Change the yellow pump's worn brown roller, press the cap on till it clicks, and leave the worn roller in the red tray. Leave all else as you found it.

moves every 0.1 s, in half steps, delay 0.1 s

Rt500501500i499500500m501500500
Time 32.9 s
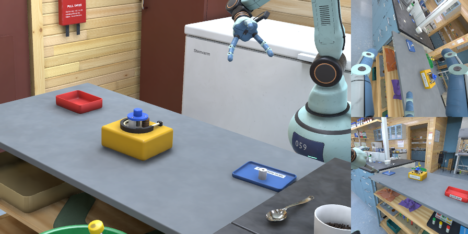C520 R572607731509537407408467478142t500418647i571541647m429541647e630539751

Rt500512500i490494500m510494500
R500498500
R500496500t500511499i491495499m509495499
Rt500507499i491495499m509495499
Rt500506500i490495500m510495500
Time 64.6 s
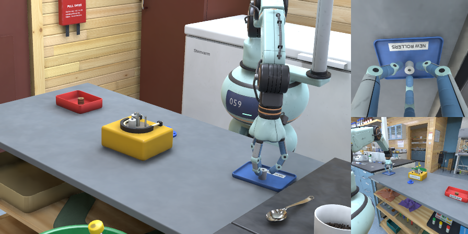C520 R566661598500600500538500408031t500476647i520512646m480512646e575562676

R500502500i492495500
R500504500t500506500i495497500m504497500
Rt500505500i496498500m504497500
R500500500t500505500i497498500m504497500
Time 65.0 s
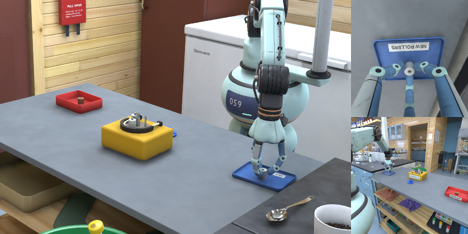C520 R566662598500600500538500408022t500481647i515509646m483510647e575562676

Rt500501499i499499499m501499499
Rt500509496i489493494m511494494
Rt500516491i480488487m520489487
Rt500518490i479488486m521488486
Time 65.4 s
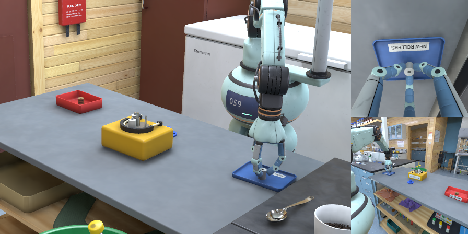C520 R566662598500600500538500408018t500483647i514508646m485509646e575562676

R500496500t500517491
R500480500t500517491i479488487m520487487
R500460500t500518490i478487485m522486485
R500434500
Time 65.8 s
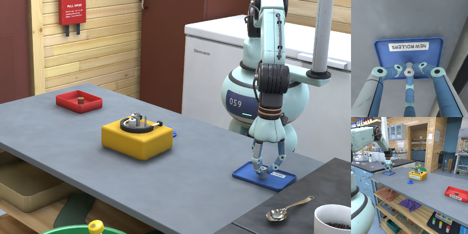C520 R566660598500600500538500407016t500484646i513508645m486509646e575561677

R496412501498500500500
R484402510496500501500
R471404518491500505500
R453418527483500508500
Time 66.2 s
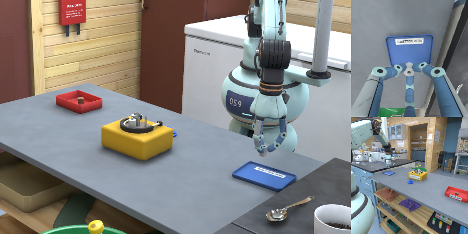C520 R565642599499600498538499408016t500484646i513508645m486509645e575550681

R436434537476500511500
R422452547472500514500
R416468550470500514500
R414480550472500512500
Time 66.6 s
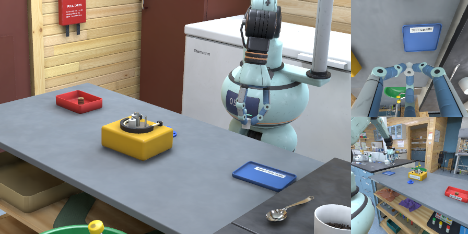C520 R551627606491598481539485409016t500484646i513508645m486509645e571530696

R411484551476500513500
R407488551482500510500
R407492551491500505500
R408496549500500500500
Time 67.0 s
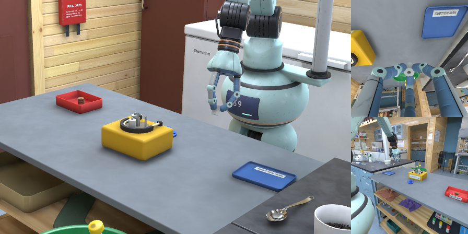C520 R532624617484591463541472413016t500484646i513508645m486509645e565519709

R408498549509500497500
R408504549519500493500
R408506547526500490500i477487485m521485486
R408508545530500488500
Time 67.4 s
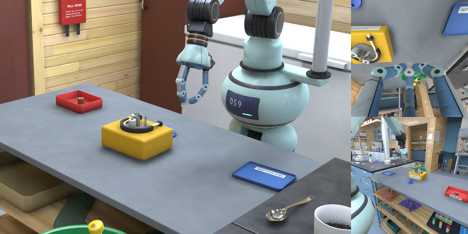C520 R511623629487594468540476412016t500484646i513508645m486509645e556520713

R411510543532502487500
R417510542532502487500
R426512537530500488500
R450520525519500493500
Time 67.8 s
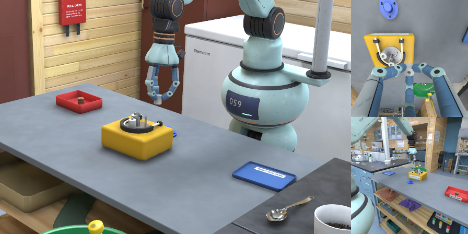C520 R492625639497599490538492408016t500484646i512508645m485508646e543530708

R478526511509500497500i479487486
R493516505504500501500
R500506502
hold
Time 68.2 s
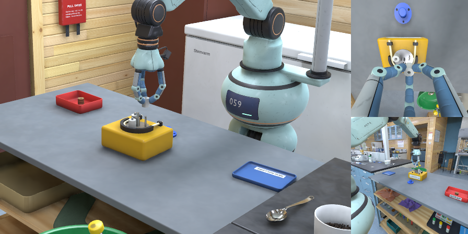C520 R485629643500600500538500408016t500484646i512508645m485508646e538538705

hold
hold
R502512500500500502500
R502524500499500504500
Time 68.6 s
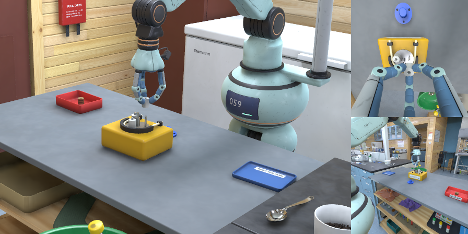C520 R485630643500600500538500408016t500484646i512508645m485508646e538538705

R502528500
R504526503502500502500
R502520502
R500514500500500502500
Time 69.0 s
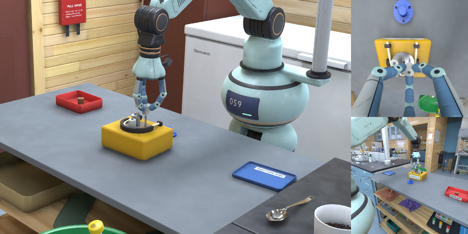C520 R486635643498600501538502408016t500484646i512508645m485508646e538539705

R500512500
R500512500
R500508500
hold
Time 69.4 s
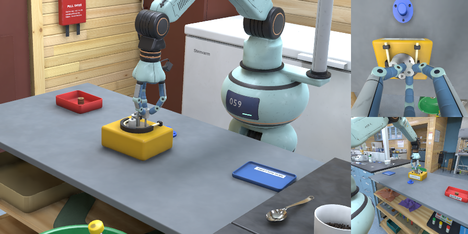C520 R486638643497600501538502408016t500484646i512508645m485508646e538540704

hold
R500510500
R500520500
R500524500
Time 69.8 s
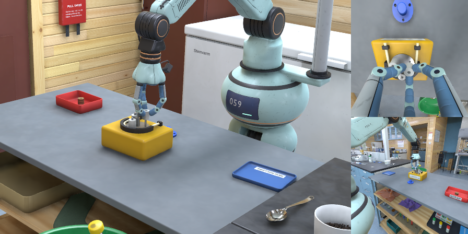C520 R486640643497600500538502408016t500484646i512508645m485508646e537540704

R500522500
R500518500
R500514500
R500510500
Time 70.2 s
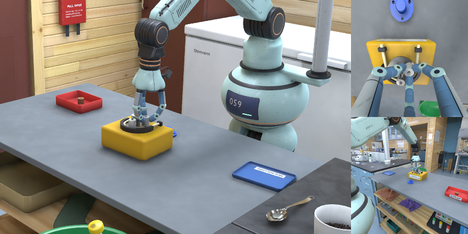C520 R486644643497600501538502408016t500484646i512508645m485508646e537542703

Rt500514493i484489490m517490490
Rt500505498i494496497m506496497
Rt500499500i501501500m499500500
Rt500497500i503502500m497501500
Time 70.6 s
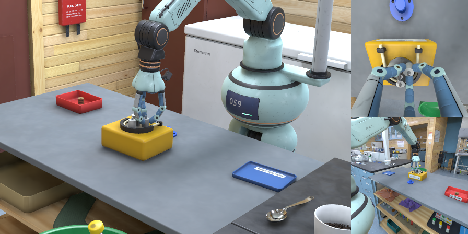C520 R486645643497600500538502408017t500483646i513508646m485509646e536543702

Rt500495500i504503500m496502500
Rt500494500i507503500m495503500
Ri506503501m497502500
Rt500498500
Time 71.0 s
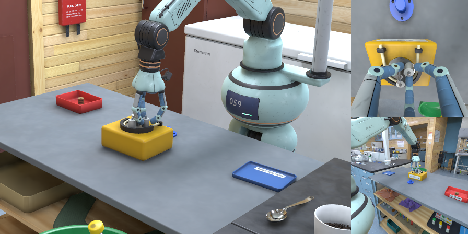C520 R486645643497600501538502408028t500477646i518511646m480511646e536543702

hold
hold
R500492500
R500480500
R500464500
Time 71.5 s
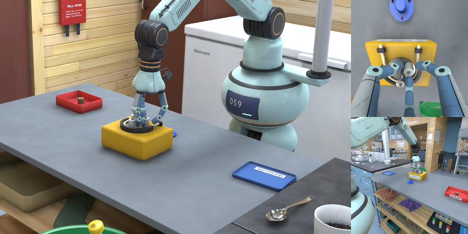C520 R486644643497600501538502408031t500476646i521512646m479511646e537543703

R502454502500502500500t500498500i501501500m498501500
R508450513500514500500
R514456526500526498500
R517474535500534498500i501500500
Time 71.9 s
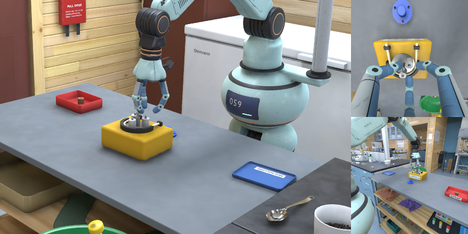C520 R487635644497600500534501406034t500475646i521513646m478512646e539537705

R519492537500536498500
R519500535498536498500
R519502535498538498500
R519502537500538500500
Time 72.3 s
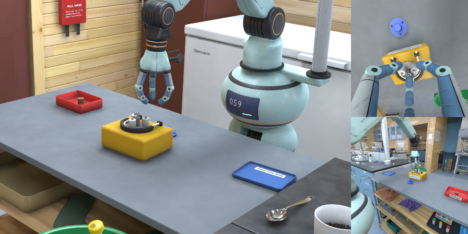C520 R491632652498600500508500400035t500474646i522513647m478512646e542530711

R519502535500536500500
R519504535500536498500
R519506537500538498500
R519510535500538498500
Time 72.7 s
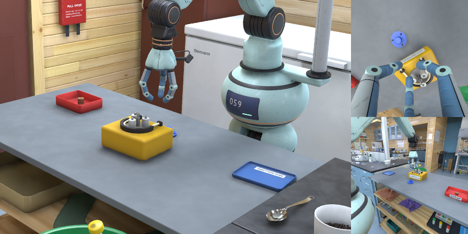C520 R495633660499600500479500402035t500474646i522513647m478512646e544524715

R521516535500536498500
R519528537498536498500
R519540535498536500500
R516562529500530500500
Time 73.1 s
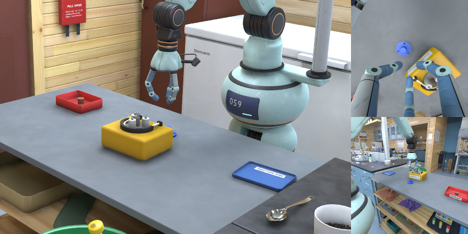C520 R500637668500600500452500412035t500474646i522513647m478512646e546521719

R511578520500522498500
R504568511
R501546504500502500500
R500524500
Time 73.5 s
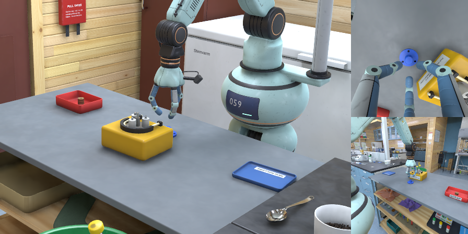C520 R502651673500600500438500421035t500474646i522513647m478512646e542525716

hold
hold
hold
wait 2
R500508502500498500500
